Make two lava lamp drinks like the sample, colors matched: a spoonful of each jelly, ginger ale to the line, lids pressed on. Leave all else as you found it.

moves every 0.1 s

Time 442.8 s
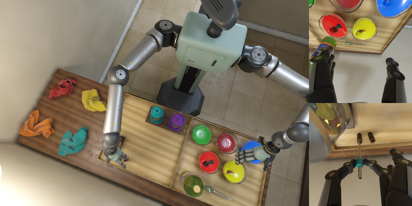C575 R438763236488594468594500467011t500483644i523577645m500512646r477578645e458681332 L627737230484586452594500467126t500575645i523426647m500426646r477426647e694691308

R500477502
R500470502
R501465502e507480500
R504463507500498500500e503478503
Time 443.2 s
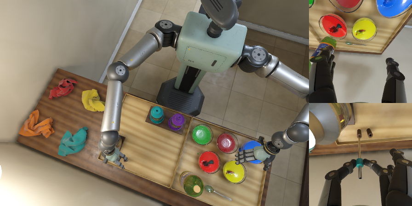C575 R438752236488594468594500467011t500483644i523577645m500512646r477578645e458674333 L627737230484586452594500467126t500575645i523426647m500426646r477426647e694691308

R509465513500495500500e495480510
R517470523500490500500e484480521
R525473533500485500500e477479531
R530475540500482500500e476481535
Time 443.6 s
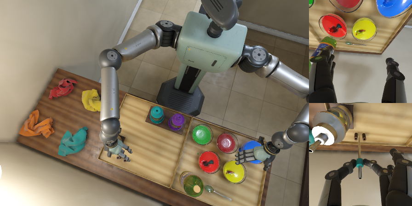C575 R447738246494594466599501483011t500483644i523577645m500512646r477578645e451664344 L627737230483586452594500467126t500575645i523426647m500426646r477426647e694691308

R532476541500481499500e480485533
R533476541501481499500
R533477541501481500500
R533477541500480500500
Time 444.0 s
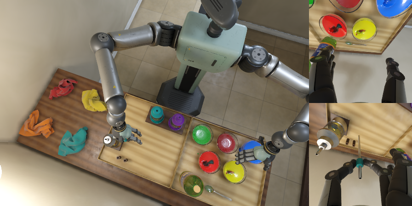C575 R462728263503594466599501512011t500483644i523577645m500512646r477578645e443658359 L627737230483586452594500467126t500575645i523426647m500426646r477426647e694691308

R532477541501480499500
R532476541501481499500e493490523
R532476540501481499500e495490522
R533476541501480499500e496491521
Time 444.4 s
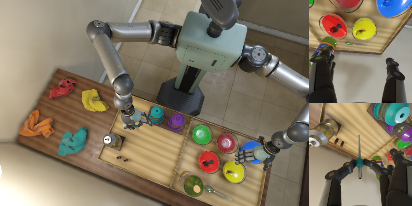C575 R477718280513594468592501540011t500483644i523577645m500512646r477578645e439654371 L627737230484586452594500467126t500575645i523426647m500426646r477426647e694691308

R533477541501481500500e498489520
R533476540500481500500e502484520
R533477540500481499500e502487519
R532478539501481499500e502490515
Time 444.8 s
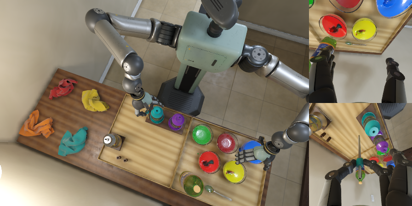C575 R491708297521594473577501563011t500483644i523577645m500512646r477578645e439649381 L627737230484586452594500467126t500575645i523426647m500426646r477426647e694691308

R531479538501481499500
R524489529501486499500
R515501519501491500500
R507508510501495500500
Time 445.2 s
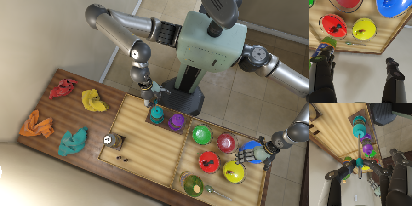C575 R501705308525594478564501577011t500483644i523577645m500512646r477578645e439647385 L627737230483586452594500467126t500575645i523426647m500426646r477426647e694691307

R502510504
R500507501500500499500
R500502501
hold
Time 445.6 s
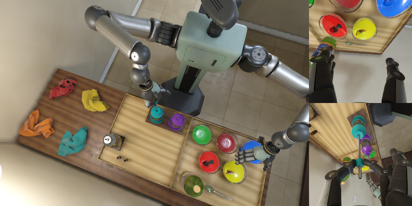C575 R501708308526594478564500577011t500483644i523577645m500512646r477578645e438649385 L627737230484586452594500467126t500575645i523426647m500426646r477426647e694691307

hold
hold
hold
hold
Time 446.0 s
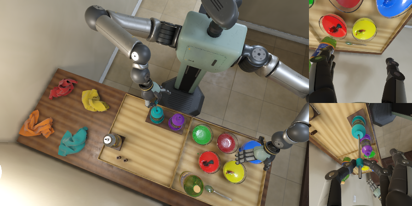C575 R501708308526594478564500577011t500483644i523577645m500512646r477578645e438649385 L627737230484586452594500467126t500575645i523426647m500426646r477426647e694691308

R500500500
hold
hold
R499499502
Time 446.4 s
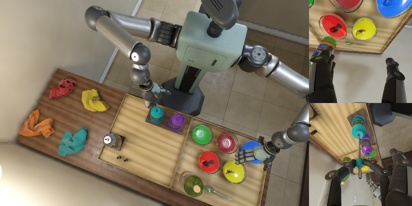C575 R501708307526594478564500577011t500483644i523577645m500512646r477578645e438649384 L627737230484586452594500467126t500575645i523426647m500426646r477426647e694691308

hold
hold
hold
Rt500515493m500479490r500499500
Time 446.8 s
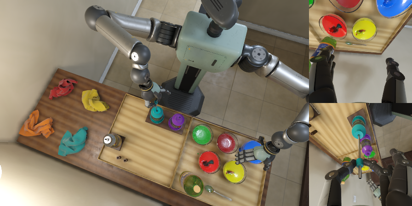C575 R501708308526594478564500577011t500483644i523577645m500512646r477578645e438649385 L627737230484586452594500467126t500575645i523426647m500426646r477426647e694691308

hold
hold
hold
hold
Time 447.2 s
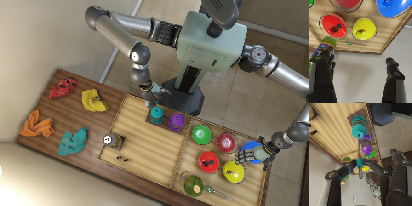C575 R501708308526594478564500577011t500483644i523577645m500512646r477577645e438649385 L627737230484586452594500467126t500575645i523426647m500426646r477426647e694691308

hold
hold
hold
hold
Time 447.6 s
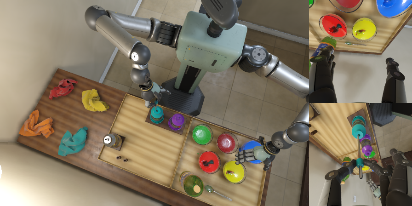C575 R501708308526594478564500577011t500483644i523577645m500512646r477577645e438649385 L627737230484586452594500467126t500575645i523426647m500426646r477426647e694691308

hold
hold
hold
hold
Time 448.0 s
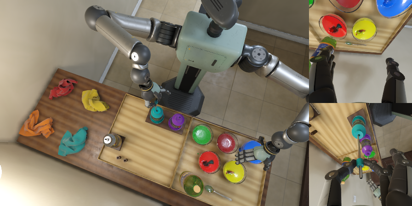C575 R501708308526594478564500577011t500483644i523577645m500512646r477577645e438649385 L627737230484586452594500467126t500575645i523426647m500426646r477426647e694691308

hold
hold
hold
hold
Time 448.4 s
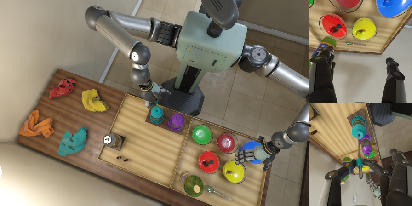C575 R501708308526594478564500577011t500483644i523577645m500512646r477577645e438649385 L627737230484586452594500467126t500575645i523426647m500426646r477426647e694691308

hold
hold
hold
hold
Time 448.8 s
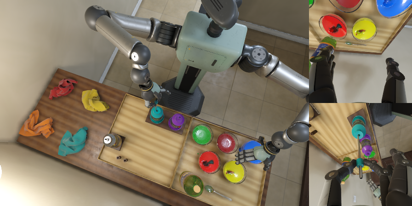C575 R501708308526594478564500577011t500483644i523577645m500512646r477577645e438649385 L627737230484586452594500467126t500575645i523426647m500426646r477426647e694691308

hold
hold
hold
hold
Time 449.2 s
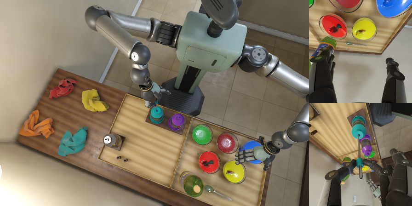C575 R501708308526594478564500577011t500483644i523577645m500512646r477577645e438649385 L627737230484586452594500467126t500575645i523426647m500426646r477426647e694691308

hold
hold
hold
hold
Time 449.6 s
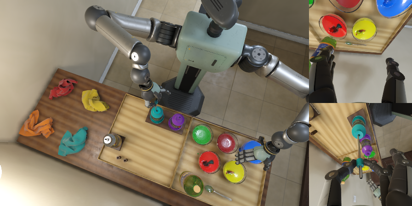C575 R501708308526594478564500577011t500483644i523577645m500512646r477577645e438649385 L627737230484586452594500467126t500575645i523426647m500426646r477426647e694691308

hold
hold
hold
hold
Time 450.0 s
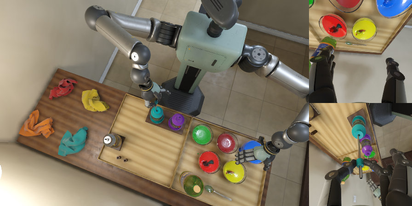C575 R501708308526594478564500577011t500483644i523577645m500512646r477577645e438649385 L627737230484586452594500467126t500575645i523426647m500426646r477426647e694691308

hold
hold
hold
hold
